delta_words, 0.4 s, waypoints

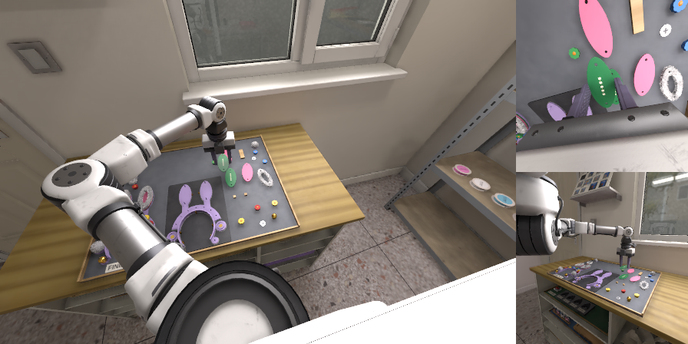R -140 523 514, 0 100 0, 98 0 18, 44. Base. Camera 597, 0 75 66, 100 0 0

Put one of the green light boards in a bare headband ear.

R left 46 down 8 near 80 ccw 3 close 9 B500500500
